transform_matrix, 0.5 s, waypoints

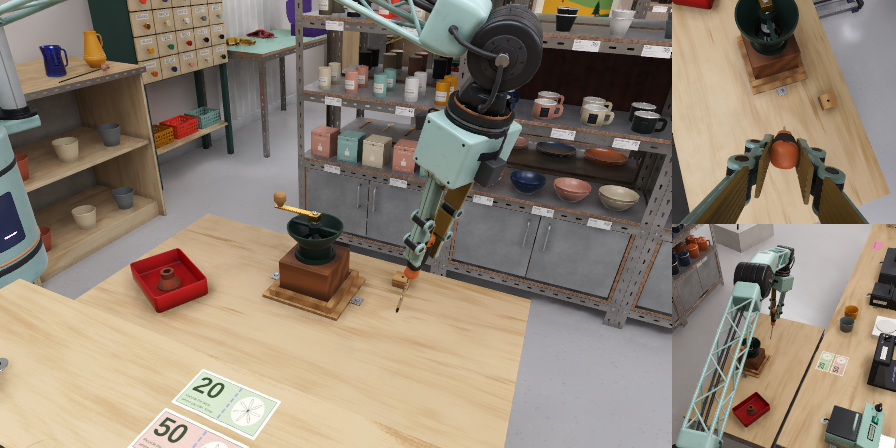R 1004 219 997, -23 10 -97, 42 91 0, 31. Base. Camera 1169 -457 1417, -38 78 -49, 89 45 2
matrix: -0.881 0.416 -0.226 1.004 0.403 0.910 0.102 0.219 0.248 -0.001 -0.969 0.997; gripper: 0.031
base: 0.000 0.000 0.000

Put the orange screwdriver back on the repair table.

matrix: -0.922 0.339 -0.187 1.036 0.332 0.941 0.070 0.209 0.199 0.002 -0.980 0.962; gripper: 0.028
